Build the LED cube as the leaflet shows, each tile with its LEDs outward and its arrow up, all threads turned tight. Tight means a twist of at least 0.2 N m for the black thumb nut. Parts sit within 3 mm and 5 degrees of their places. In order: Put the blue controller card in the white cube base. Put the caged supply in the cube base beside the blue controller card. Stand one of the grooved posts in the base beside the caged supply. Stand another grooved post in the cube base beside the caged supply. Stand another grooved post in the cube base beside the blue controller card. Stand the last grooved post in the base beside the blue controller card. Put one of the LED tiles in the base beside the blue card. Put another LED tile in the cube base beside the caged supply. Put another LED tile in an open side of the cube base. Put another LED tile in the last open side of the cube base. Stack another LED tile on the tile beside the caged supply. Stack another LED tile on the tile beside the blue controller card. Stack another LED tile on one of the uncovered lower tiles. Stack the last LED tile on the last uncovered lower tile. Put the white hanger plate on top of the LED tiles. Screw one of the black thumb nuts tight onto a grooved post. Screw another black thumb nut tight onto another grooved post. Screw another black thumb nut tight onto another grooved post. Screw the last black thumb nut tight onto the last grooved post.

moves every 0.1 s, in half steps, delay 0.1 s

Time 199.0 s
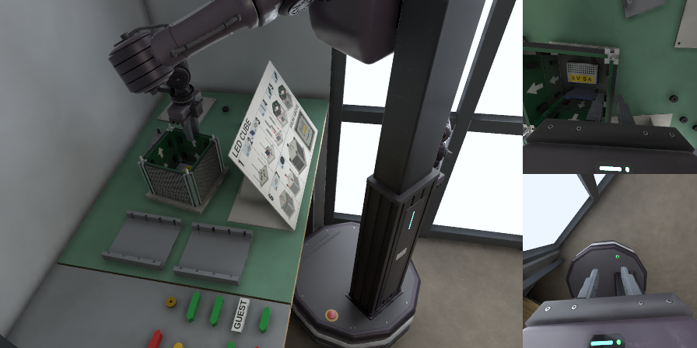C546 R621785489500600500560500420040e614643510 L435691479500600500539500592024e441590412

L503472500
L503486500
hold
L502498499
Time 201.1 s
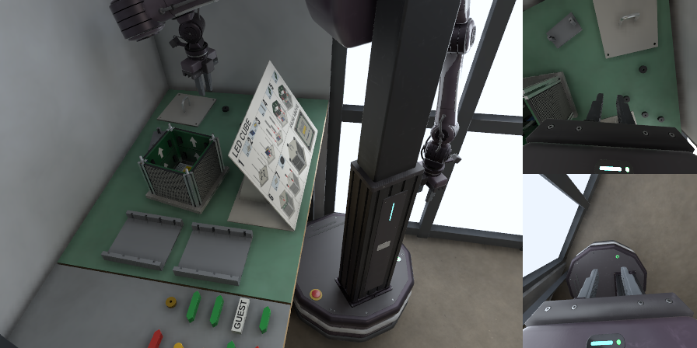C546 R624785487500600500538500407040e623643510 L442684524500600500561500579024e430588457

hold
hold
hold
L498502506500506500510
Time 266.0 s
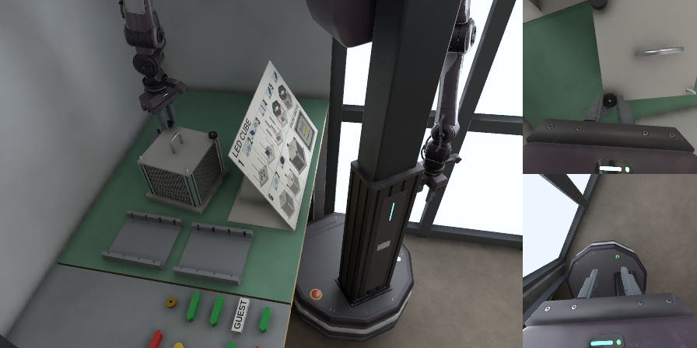C546 R625785487500600500538500407040e623643510 L418685485500600500435500424023e433542475

L503498500500608500500e502500504
L503498500500608500500e500502494
L503498500500608500500e498502496
L503498500500608500500e499502504
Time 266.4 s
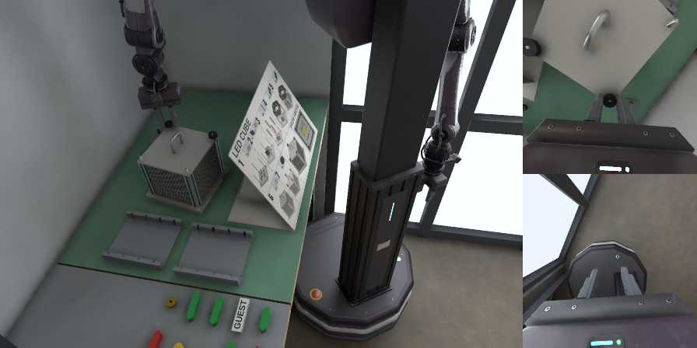C546 R625785487500600500538500407040e624643511 L418685485500600500400500496023e434542478

L503498500500608500500e500500506
L503498500500608500500e500502500
L503498500500610500500e500502494
L503498500502602501500
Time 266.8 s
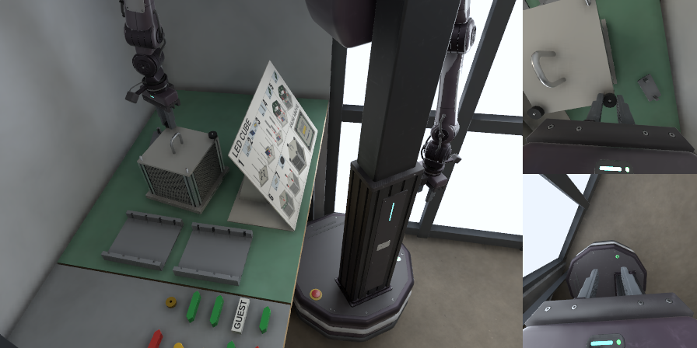C546 R624785487500600500538500407040e623643510 L417685485500600499430501572023e434542479

L503498500502562501500
L503498500500520500500
hold
hold
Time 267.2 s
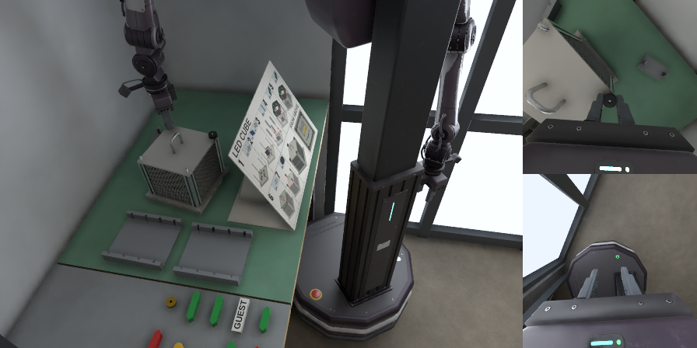C546 R625785487500600500538500407040e624643511 L417685485500600500462500593023e434542481

L503498500500500500510
hold
hold
hold
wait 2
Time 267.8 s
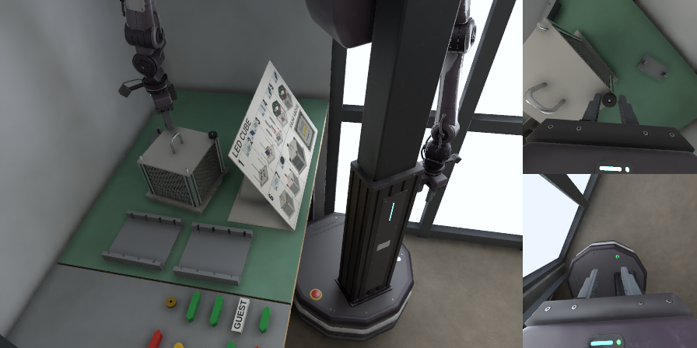C546 R625785487500600500538500407040e624643511 L417685485500600500462500593033e434542481

L503498497500476500500
L503498497500430500500
L503500497502400501500
L504500498502392501500
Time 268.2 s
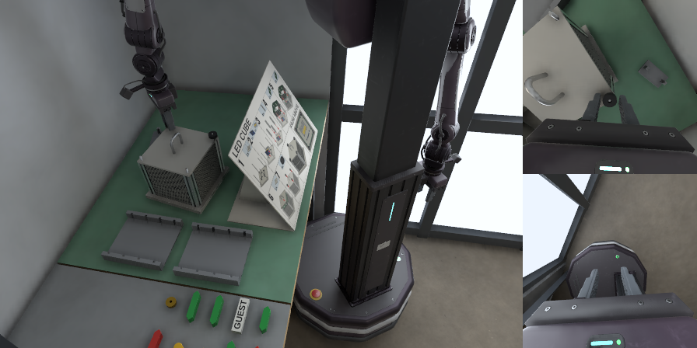C546 R625785487500600500538500407040e624643511 L418685485500600500441501580033e433542477

L503498500500392500500
L503496500500390500500
L503498500500390500500
L503498500500392500500e497516461
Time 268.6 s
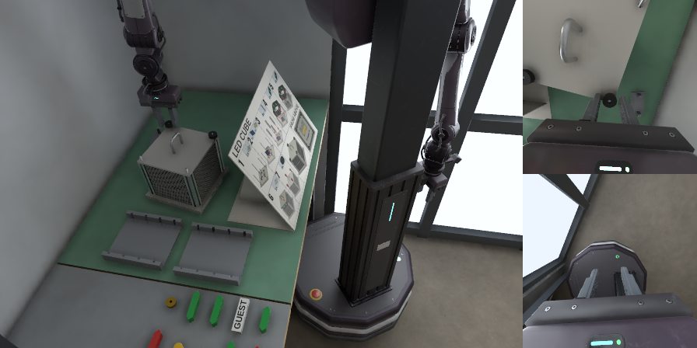C546 R625785487500600500538500407040e624643511 L418685485500600500400500509033e432544464

L501498498499392502500
L503498497499390502500
L504500498500390500500
L503498500500392500500
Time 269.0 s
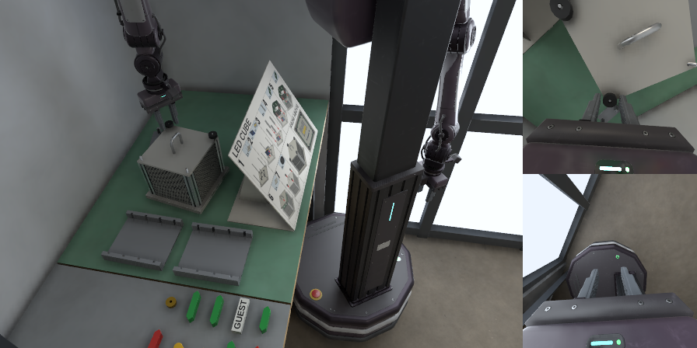C546 R625785487500600500538500407040e623643510 L418685485500600500427500432033e431548455

L503498500500392500500
L503498500500390500500e501512483
L501498498500390500500
L501498498500390500500
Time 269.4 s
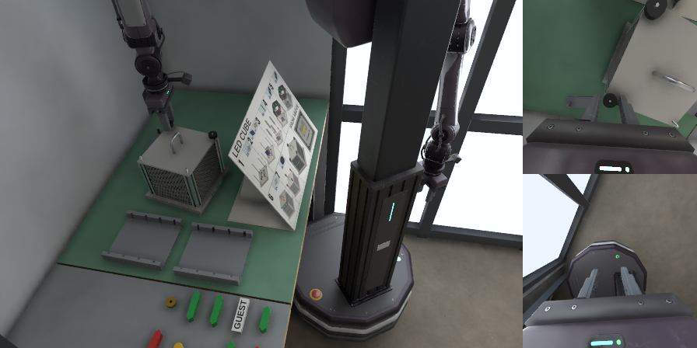C546 R625785487500600500538500407040e623643510 L418685485500600500502500400033e432551449

L503498500500392500500
L504498498500392500500
L504498498500390500500
L503498500500390500500
